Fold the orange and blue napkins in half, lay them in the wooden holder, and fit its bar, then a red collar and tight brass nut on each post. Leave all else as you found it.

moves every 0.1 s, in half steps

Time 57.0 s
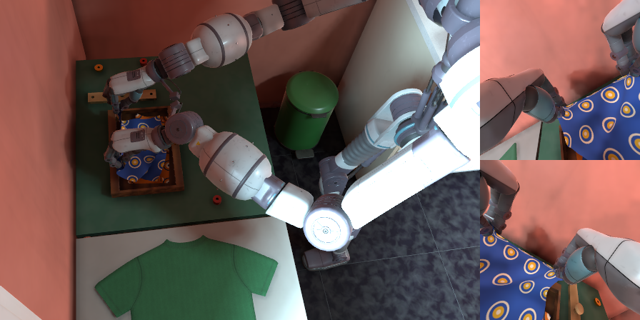C560 R438808467467594494407466485000t518550652i530559654m503560654e572768545 L445807421466594494593534515000t520449653i531437655m506440654e585770363

L496504498
hold
L500498500
hold
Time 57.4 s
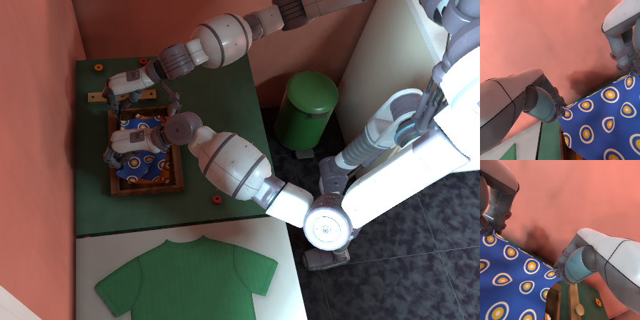C560 R438808467466594494407466485000t518550652i530559654m503560654e572768545 L445807421466594494593535515000t520449653i531437655m506440654e585770363

R500500500 L500500500
R506492501 L508492502
R514482503 L520480501
R527472504 L534468504e511502481
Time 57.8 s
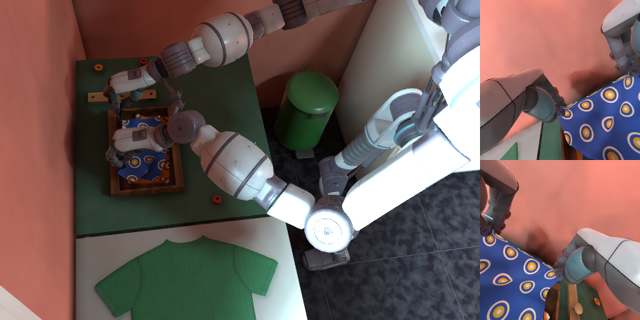C560 R440806467466594494407466485000t518550652i530559654m503560654e573768546 L448804421466594494593535515000t520449653i531437655m506440654e586770362

R535464506 L542460506e514502477
R540458507 L546456509e518504479
R543456508 L549454506e519504481
R543454508 L550452508e516504480
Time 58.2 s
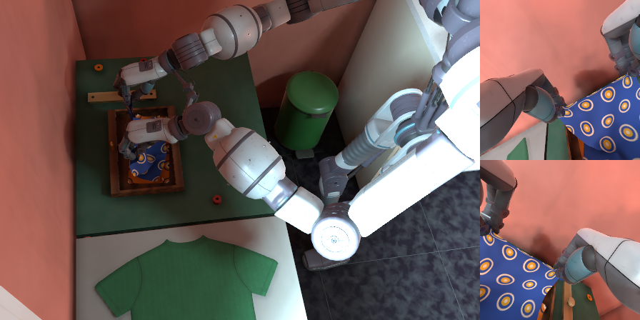C560 R449797469466594494407465485000t518550652i530559654m503560654e577768552 L458794423465594494592535515000t520449653i531437655m506440654e590771357

R543452508 L551450510e513504482
R546454509e511486536 L551452510e512504485
R545452507 L550450508e510500486
R541456509 L548454507
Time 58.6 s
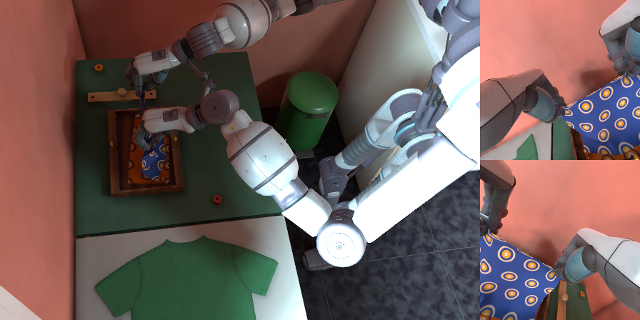C560 R458787470466594494407465485000t518550652i530559654m503560654e579765559 L469784424465594495592535515000t520449653i531437655m506440654e593772354

R540468507 L547464506
R533474507 L542470506
R529478505 L537474505
R527484504 L535480506
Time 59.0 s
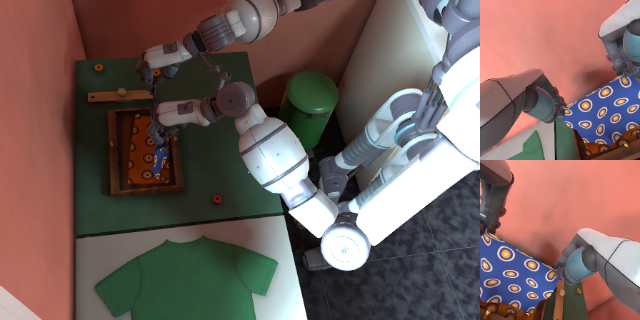C560 R465782471466594494407465485000t518550652i530559654m503560654e582764563 L477778426466594494593535515000t520449653i531437655m506440654e596773352

R528488506 L535484506
R527490504 L530488507e506500494
R524492504 L524490504
R514494503 L513494501
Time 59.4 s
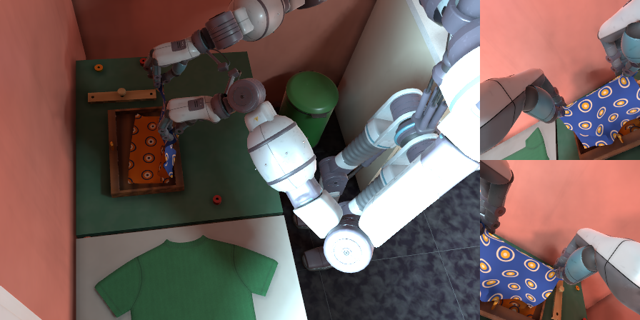C560 R471779472466594494407465485000t518550652i530559654m503560654e585764566 L483775427465594495593535515000t520449653i531437655m506440654e598774351

R504498502
hold
L500500500
hold
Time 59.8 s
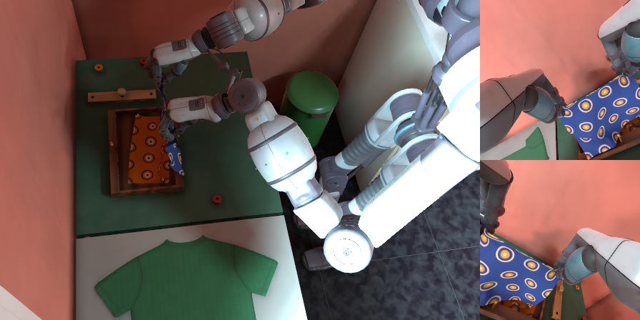C560 R471779472466594494407466485000t518550652i530559654m503560654e585764566 L483775427466594494593535515000t520449653i531437655m506440654e598774351

hold
hold
hold
hold
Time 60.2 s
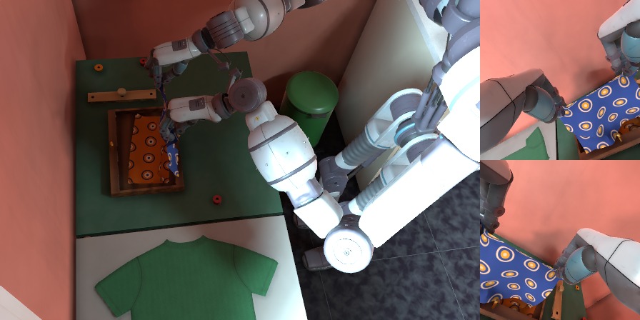C560 R471779472466594494407466485000t518550652i530559654m503560654e585764566 L484775427466594494593535515000t520449653i531437655m506440654e598774351

hold
hold
hold
R489502498 L486502497
R476504496 L472506494
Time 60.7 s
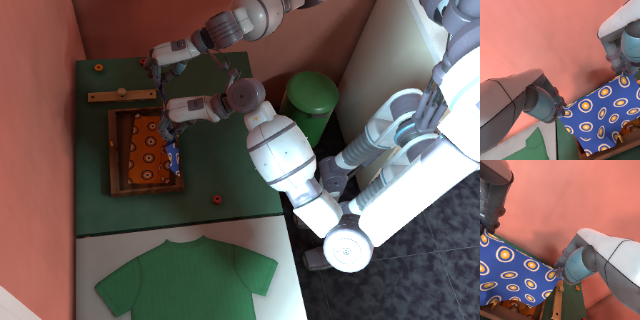C560 R469779472466594494407466485000t518550652i530559654m503560654e585764566 L482776427466594494593535515000t520449653i531437655m506440654e598773351

R468508494 L464510492
R466512496 L461514494
R468516494 L461518494
R468518494 L462522493e488494503
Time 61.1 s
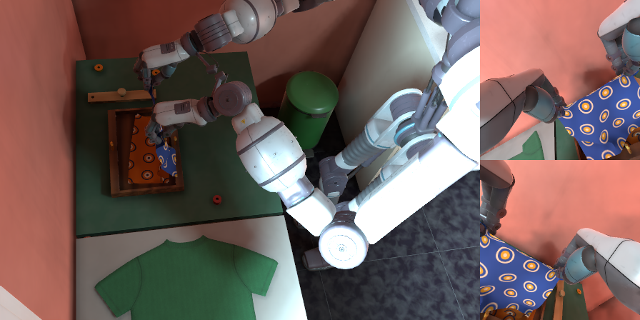C560 R462782471466594494407466485000t518550652i530559654m503560654e581764562 L474779426466594494593534515000t520449653i531437655m506440654e595772353

R469526496 L463526490e489494502
R469530496 L461530492e492496505
R468530494 L462534493e492498510
R468528494 L462536493e492500510
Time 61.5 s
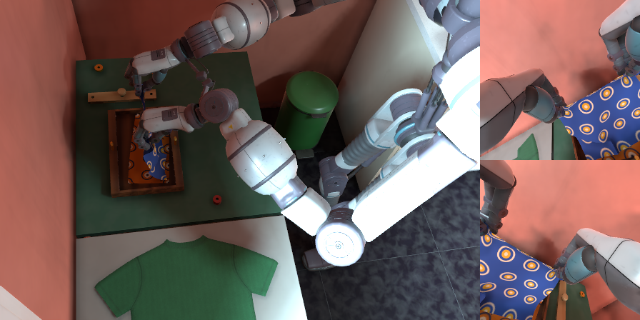C560 R456788470467594494407466485000t518550652i530559654m503560654e579766558 L466785424466594494593534515000t520449653i531437655m506440654e592771354

R468530494 L462536493e492500510
R469530496 L464534492e490498511
R469530496 L465532494e490496511
R469530496 L463534495e489496512
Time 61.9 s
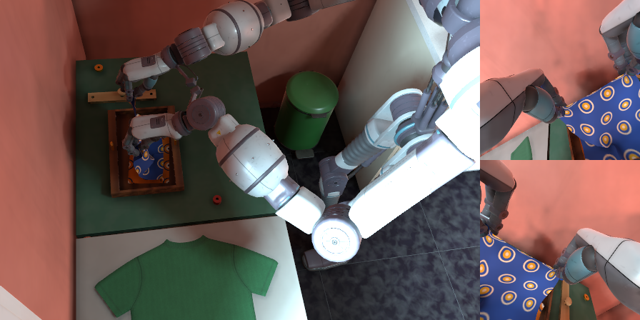C560 R449795469467594494407466485000t518550652i530559654m503560654e577767554 L458793423466594494593534515000t520449653i531437655m506440654e590771356

R468532494 L462536493
R468530494 L462534493
R468530494e484498482 L464532492
R468532494 L465532494
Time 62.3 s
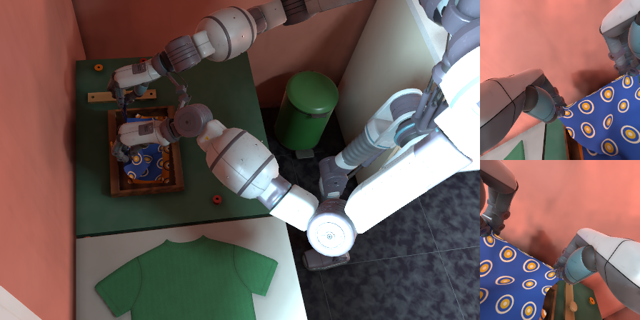C560 R442801468467594494407466485000t518550652i530559654m503560654e573767549 L451799421466594494593534515000t520449653i531437655m506440654e587770359

R466530496 L467534493
R468530494 L468532494
R473526496 L473526496
R482520497 L479520497
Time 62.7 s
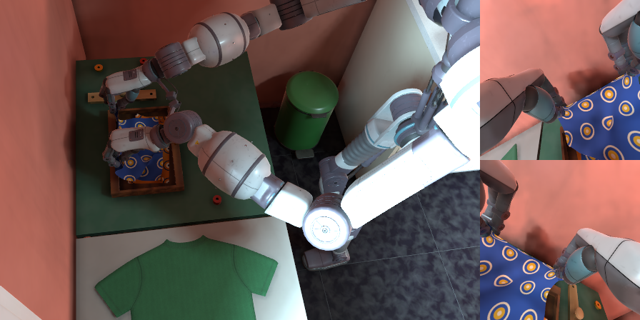C560 R436808467467594494407466485000t518550652i530559654m503560654e570767544 L444806420466594494593534515000t520449653i531437655m506440654e585769363

R490508499 L489512498
R496502500
hold
hold
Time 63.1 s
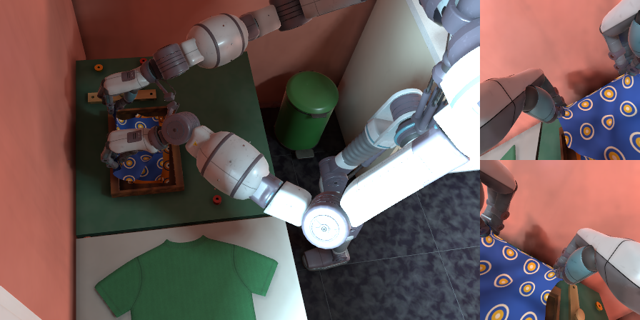C560 R435808467466594494407466485000t518550652i530559654m503560654e570767543 L443806420466594494593535515000t520449653i531437655m506440654e584769364

hold
hold
R500498500
hold
hold
R500500500
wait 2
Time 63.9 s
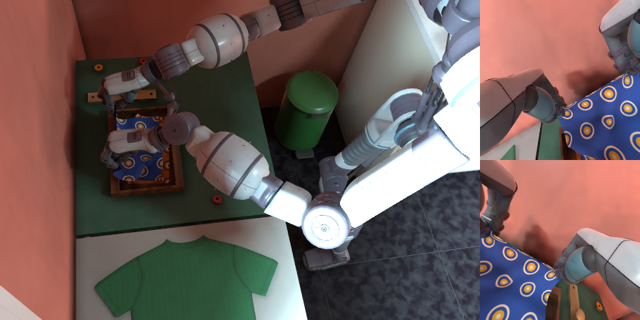C560 R435808466466594494407466485000t518550652i530559654m503560654e570767543 L443806420466594494593535515000t520449653i531437655m506440654e584769364

R513504501 L510504501
R527508504 L523510502
R538514507 L534514504e521514489
R540514507 L538514507e525514487
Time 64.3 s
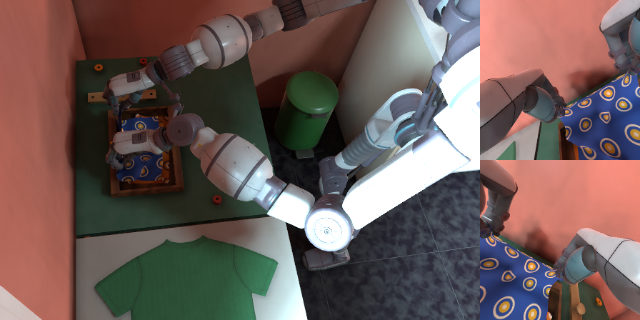C560 R438809467466594494407466485000t518550652i530559654m503560654e573769545 L446808421466594494593534515000t520449653i531437655m506440654e587771363

R540516507 L539518506e527516490
R540520507 L537522505e528518492
R537522505 L531522504e525516494
R532522506501500502500 L528524503500498500500e524514497
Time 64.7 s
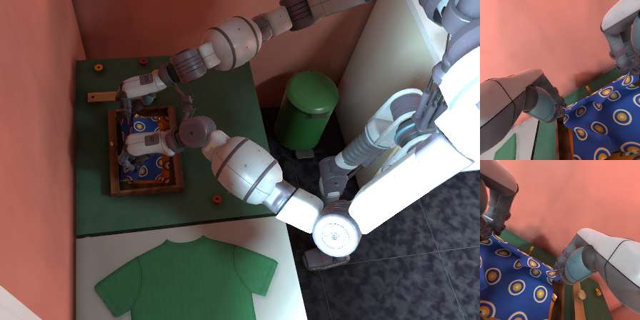C560 R447813468466594494407466485000t518550652i530559654m503560654e580772549 L454812422466594495593535515000t520449653i531437655m506440654e593775361

R528520506 L525524503
R528524506 L524526504501500502500
R528528506498500501500 L524528504
R527526504 L524528504498500501500
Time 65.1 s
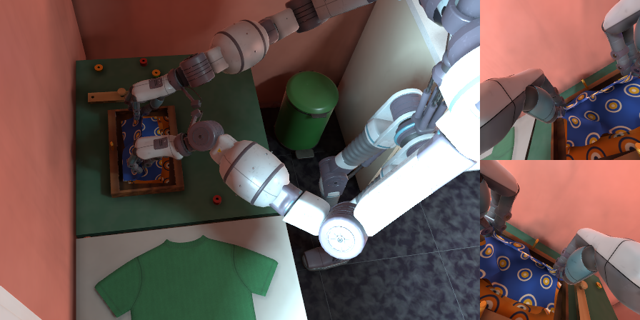C560 R454818469465593494408464485000t518550652i530559654m503560654e586775550 L460818423465594495592535515000t520449653i531437655m506440654e598778360

R527526504 L524528504498500501500
R527526504501500502500 L522528505499500503500
R527528504 L523528502
R527526504499500503500e524508508 L523528502
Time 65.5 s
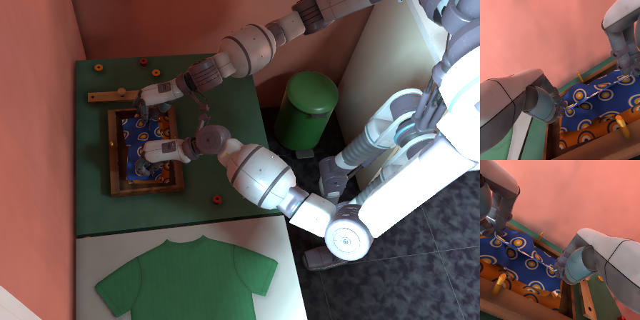C560 R460824470464593494408464485000t518550652i530559654m503560654e592777551 L465824424464593494592537515000t520449653i531437655m506440654e603781361

R522520505 L520522501
R519518504 L518520503
R510512501 L509510503499500503500
L503504501e500498496
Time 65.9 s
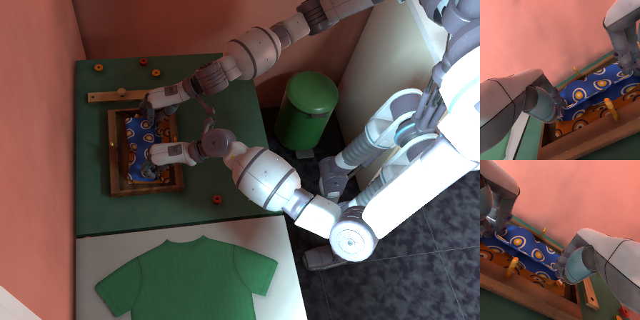C560 R464828471463593494409462485000t518550652i530559654m503560654e595778552 L469827424463593494591538515000t520449653i531437655m506440654e606782361

R498500501 L500502500500500500500e497496495
hold
hold
hold
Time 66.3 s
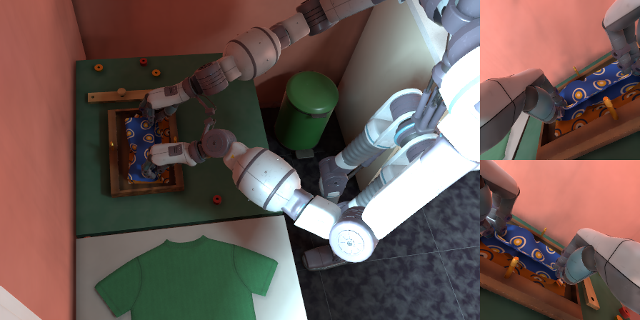C560 R463828471463593494408463485000t518550652i530559654m503560654e595778552 L469828424463593494591538515000t520449653i531437655m506440654e606782360

hold
hold
R506500501 L504500500
R514498503 L510498501
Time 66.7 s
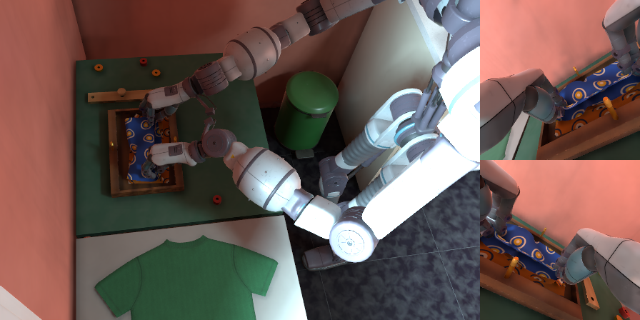C560 R464828471463593494408463485000t518550652i530559654m503560654e596778553 L469828424463593494591538515000t520449653i531437655m506440654e606782360

R517498504 L511498502
R514498503t507534484i498477488 L510498501t506464483m501512494
R508500502t506523490i498487494m503496496 Lt504475489i498517492m500504496
Rt504502498i500507501m502510500 L502502499t502498497i498497498m498491499
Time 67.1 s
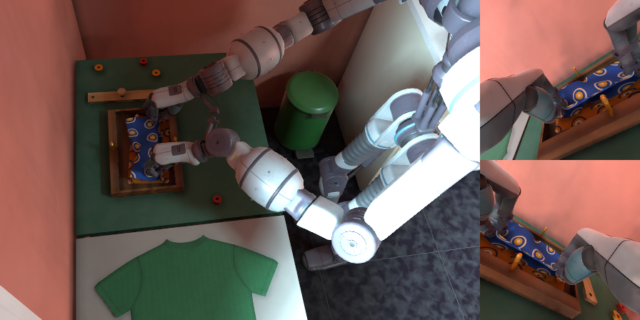C560 R467827471463593494409463485000t518550652i529560654m504561654e598779554 L471827425463593494591538515000t521449653i533437655m509439655e607783360

Rt504486501i501518501m501518501 Lt500514500i497484500m498484500
Rt505484501i501520501m501517500 Lt500518501i497481500m499483500
Rt502485501i501517499m501512500 Lt501517502i498485500m499487501
Rt500494500i500506499 Lt500506501i499495500m499494501
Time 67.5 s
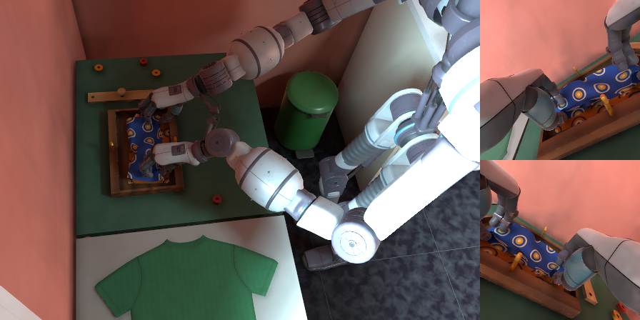C560 R466827472463593494408463485020t522537653i530578655m506578654e598779554 L471827425463593494591538515020t521462653i530421655m506422654e607783360

Rt500499501i500501500m500501501 Lm500499500
Lt500499500
Rt500501500 Lm500501500
Ri500499500
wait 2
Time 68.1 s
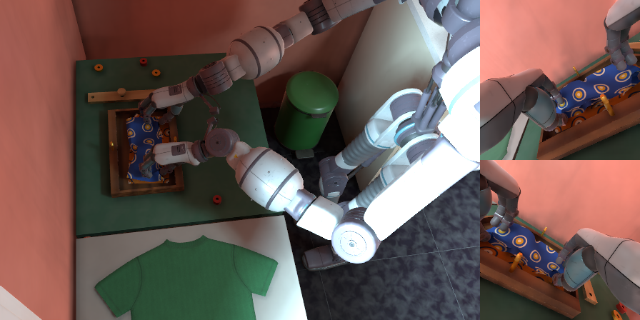C560 R467827471463593494408463485025t522535653i530581655m506581655e598779554 L471827425463593494591538515025t521465653i529419655m506419655e607783360

hold
hold
hold
L500498500
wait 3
R507490500t500496500i500504500m500504500 L507490500t500503500i501497500m500496500
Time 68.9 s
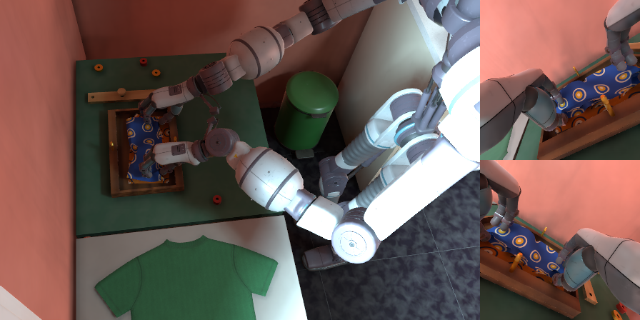C560 R467827471463593494408463485025t522535653i530581655m506581655e598779554 L471827425463593494591538515026t521465653i529419655m506419655e607783360

R514478503t500493500i500508500m500508500 L514478500t500507500i501493500m500493500
R519466514501500497500t500492500i500509500m500509500 L522466493501500497500t500509500i500492500m500491500
R521460525501500494500 L528460484501500494500t500506500i500494500
R517456537502500492500 L528456473501500490500e505486459
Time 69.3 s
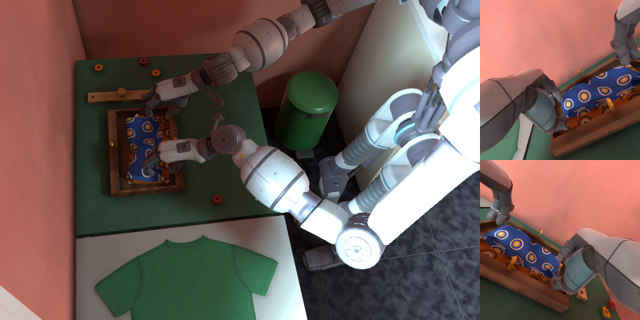C560 R471820475465594494408465485043t522527653i530590655m506590655e599776559 L476820423465594495592535515043t521474653i530410655m505410655e609782356

R514460541502500489500 L526460467501500487500e501482454
R513462542502500489500t500499500 L522462464502500489500
R512466537502500489500 L522466467502500489500
R509472530501500490500 L520472475502500492500
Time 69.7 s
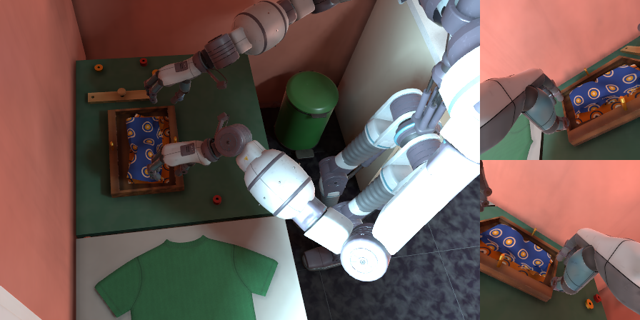C560 R474812483472596496405472485044t522526653i530590655m506590655e598769569 L481812415472596496595528516044t521474653i530410655m505410655e610779348

R507480522500500493500 L514480481500500493500
R502492511 L507492493
L500496496
R498500501
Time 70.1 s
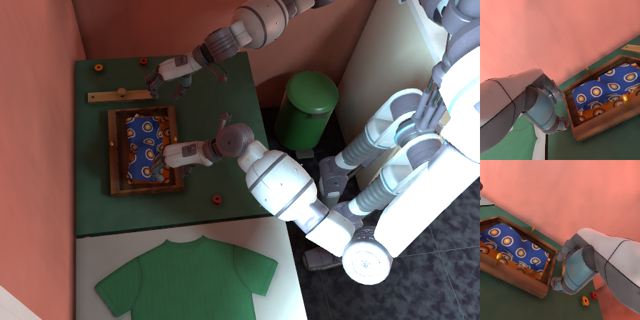C560 R474811485474597496405474485044t522526653i530590655m506590655e597767572 L483810414475597496595526516044t521474653i530410655m505410655e610778345

hold
R499498503 L499500503
R497496514501500497500 L489502512500500496500
R495494529501500494500e492474524 L476504522501500490500
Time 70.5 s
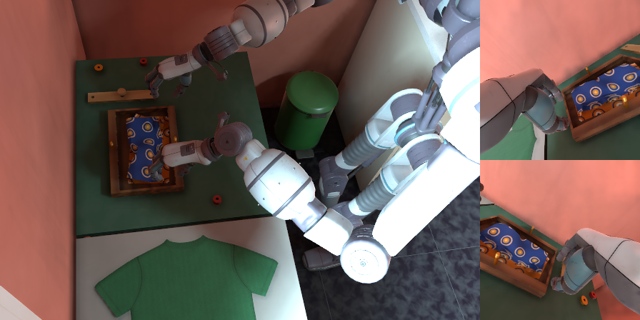C560 R474810487476597496404475485044t522526653i530590655m506590655e597766572 L481810415477597496596524516044t521474653i530410655m505410655e609778346

R491490546502500492500 L460506538504500483500
R490490559501500490500 L450508549505500478500
R492490562501500487500 L443510556504500473500e415478564
R493488559502500489500 L441510557504500473500e413470568
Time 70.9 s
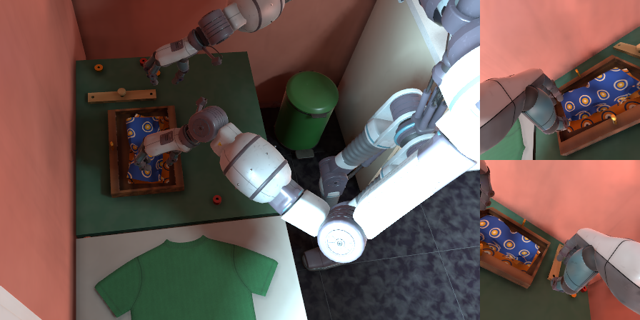C560 R473808499483598497403483484044t522526653i530590655m506590655e595758580 L471813426493600499598507516044t521474653i530410655m505410655e595775357

R493488545502500492500 L445510552504500476500
R494492532501500494500 L453512545504500481500
R497498518 L466520529503500486500
L476526515
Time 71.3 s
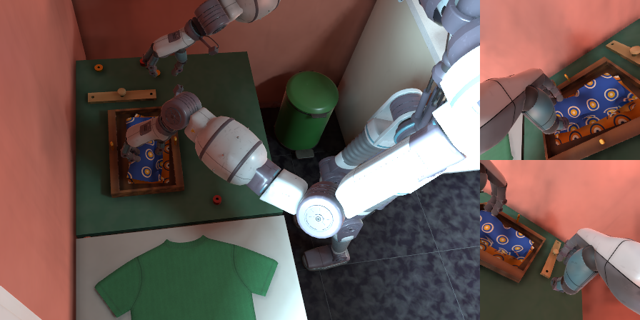C560 R472807505486599498402486484044t522526653i530590655m506590655e594753584 L463816434507600501598493516044t521474653i530410655m505410655e581769370

L486532504499500498500
L491534501500500500500
L492536498
L493536497
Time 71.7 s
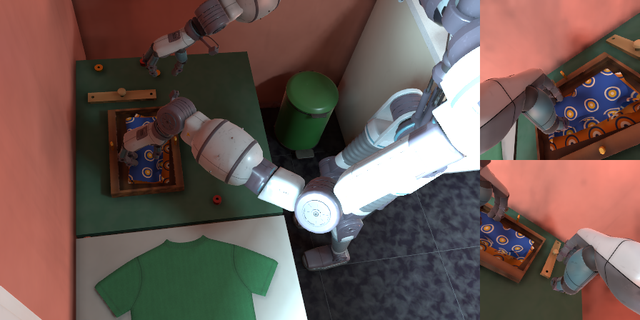C560 R472806505486599498402486484044t522526653i530590655m506590655e594753584 L461824434507600501598492516044t521474653i530410655m505410655e580769374

L494534499
L494528499
L497516499
L499504498
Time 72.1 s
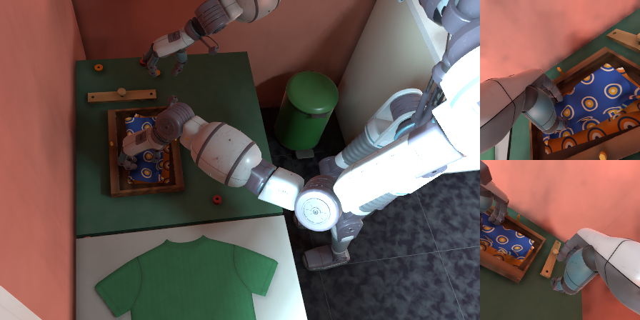C560 R472806505486599498402486484044t522526653i530590655m506590655e594753584 L460828434507600501598493516044t521474653i530410655m505410655e581770375

L500488500
L502476499
L507464493e500496478
L514458481499500503500e507498467
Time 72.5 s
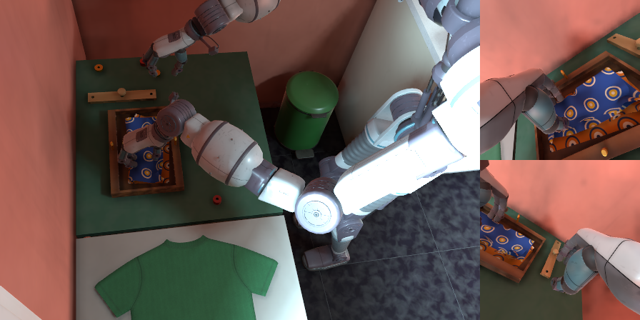C560 R472807505486599498402486484044t522526653i530590655m506590655e594753584 L461823433506600501598494516044t521474653i530410655m505410655e581769373

L524458468e520504454
L532460458500500504500e529508448
L538466452499500506500e535508444
L537466455
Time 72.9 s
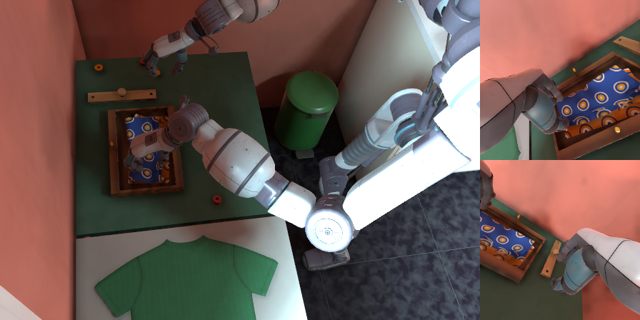C560 R472806505486599498402486484044t522526653i530590655m506590655e594753584 L468814424502600501599498516044t521474653i530410655m505410655e587771363

L533468460499500503500
L528476466499500503500
L519480474
L514486481
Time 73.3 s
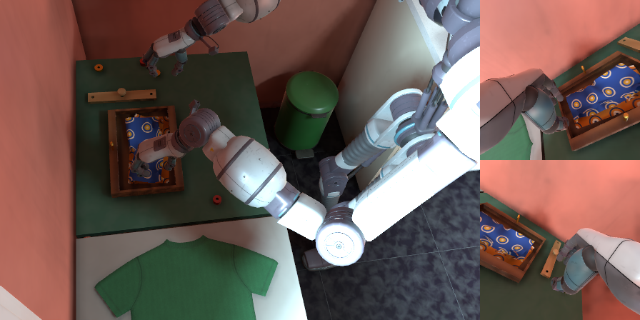C560 R472806505486599498402486484044t522526653i530590655m506590655e594753584 L473809417500600500599500516044t521474653i530410655m505410655e592771354

L509494492500500500500
hold
hold
hold
R500498496499500498500 L512500492
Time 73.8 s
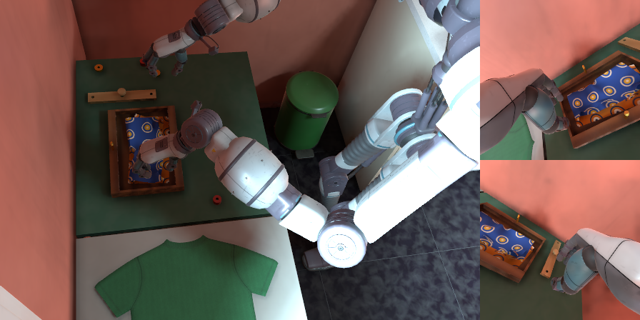C560 R472806505486599498402486484044t522526653i530590655m506590655e594753584 L474809417500600500599500516044t521474653i530410655m505410655e593772353

R497498492500502496500 L528498484500498500500
R496496491501502494500 L546496475
R495496489501502494500 L560494471500498500500
R495494489501504494500 L574494464499496498500e555508448
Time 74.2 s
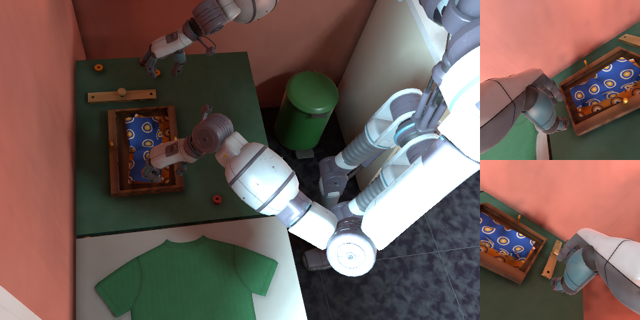C560 R471806503489599498402489485044t522526653i530590655m506590655e592754582 L482808412499600500598501517044t521474653i530410655m505410655e601773347

R497496488501504494500 L586492459499494498500e563504443
R496494486500504493500 L592490455
R493492485500504493500 L592488455500496500500
R496498486502504492500 L592492455501494497500
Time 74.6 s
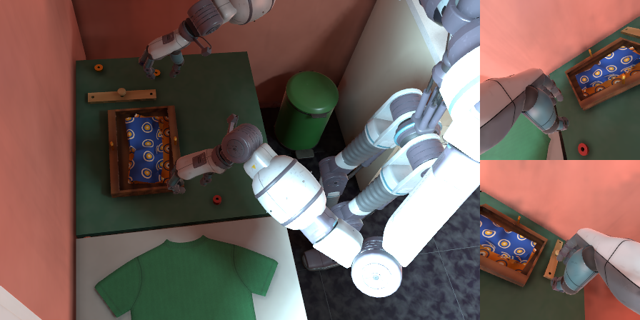C560 R470805501493600499401493488044t522526653i530590655m506590655e588754579 L499806404499600500598501520044t521474653i530410655m505410655e615774335

R496498486503504493500 L587494458501494497500
R494494490501504494500 L573492462
R496498493 L562494470499496498500e550486459
R496498493501502497500 L545496478e534488468
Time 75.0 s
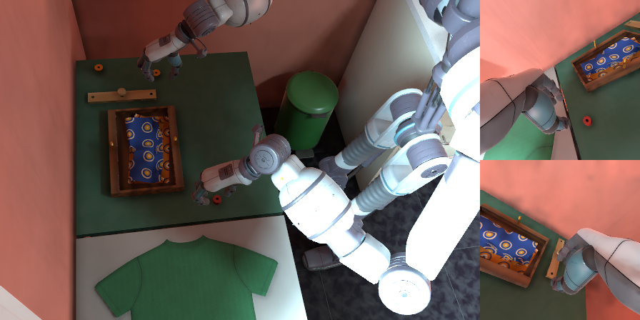C560 R470804498498600500400498491044t522526653i530590655m506590655e585755576 L516804396499600500597501523044t521474653i530410655m505410655e629773326

R496498493501502497500 L531496485
R498500497501502497500 L516500492
hold
R500500500
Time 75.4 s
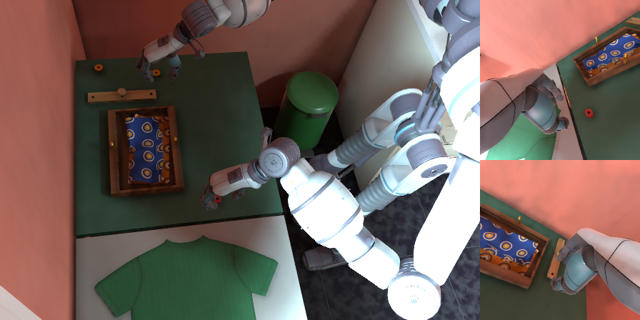C560 R469804497500600500400500492044t522526653i530590655m506590655e584756574 L522804393500600500597500525044t521474653i530410655m505410655e633772323

hold
hold
hold
B504498500
B516495500
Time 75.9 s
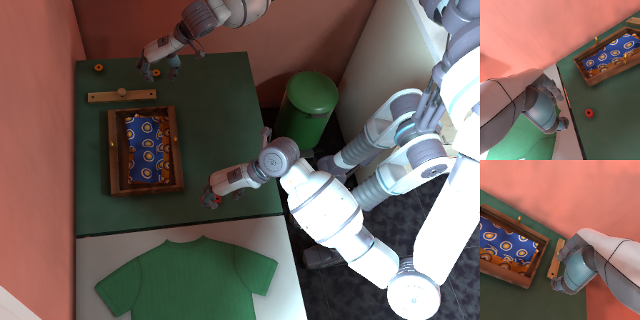C560 R469804497500600500400500492044t522526653i530590655m506590655e583756574 L521804393500600500597500525044t521474653i530410655m505410655e632772323

B532491500
B545488500
B550486501
B547487501
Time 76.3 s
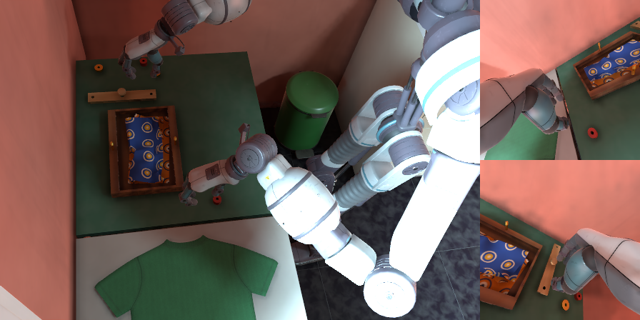C560 R452804499500600500400500492044t522526653i530590655m506590655e566756576 L504804395500600500597500525044t521474653i530410655m505410655e615772325

B536490500
B519494500
hold
hold
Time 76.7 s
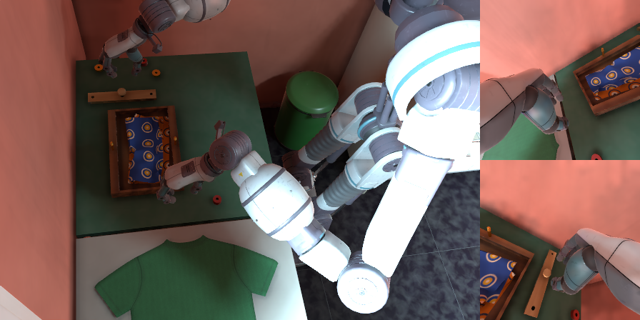C560 R441805501501600500400501492044t522526653i530590655m506590655e555756577 L493804396501600500597499525044t521474653i530410655m505410655e604772327

hold
hold
hold
hold
